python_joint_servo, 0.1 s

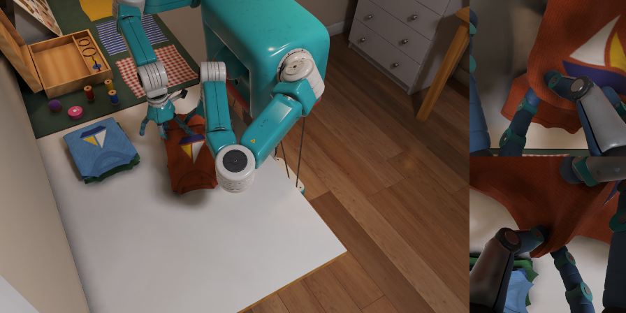R joints 106 15 -88 84 106 -72 29, 390 81 88, -2 6 -100, 53 85 3, 3, tips 0 -8 124, 81 0 120, 0 8 125, -75 0 122. L joints 70 43 -58 144 -97 101 165, 267 126 90, 7 -6 -100, 59 81 -1, 4, tips 0 5 124, 75 0 122, 0 -12 124, -75 0 122. Torso joints 370. Base. Camera 618 933 982, -31 -57 -76, -88 48 0
right.servo_j([1.856, 0.261, -1.538, 1.461, 1.842, -1.265, 0.502])
right.gripper.move(0.003)
right.move_thumb(0.000, -0.008, 0.124)
right.move_index(0.081, 0.000, 0.120)
right.move_middle(0.000, 0.008, 0.125)
right.move_ring(-0.075, 0.000, 0.122)
left.servo_j([1.228, 0.750, -1.007, 2.509, -1.701, 1.770, 2.872])
left.gripper.move(0.004)
left.move_thumb(0.000, 0.005, 0.124)
left.move_index(0.075, 0.000, 0.122)
left.move_middle(0.000, -0.012, 0.124)
left.move_ring(-0.075, 0.000, 0.122)
torso.move(0.370)
base.move(0.000, 0.000, 0.000)

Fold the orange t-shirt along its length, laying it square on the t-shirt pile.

right.servo_j([1.892, 0.310, -1.502, 1.504, 1.854, -1.263, 0.531])
right.gripper.move(0.000)
right.move_thumb(0.000, 0.001, 0.118)
right.move_index(0.085, 0.000, 0.117)
right.move_middle(0.000, -0.008, 0.115)
left.servo_j([1.257, 0.755, -0.906, 2.510, -1.597, 1.800, 2.864])
left.gripper.move(0.000)
left.move_thumb(0.000, -0.006, 0.118)
left.move_index(0.076, 0.000, 0.122)
left.move_middle(0.000, 0.003, 0.116)
left.move_ring(-0.076, 0.000, 0.121)
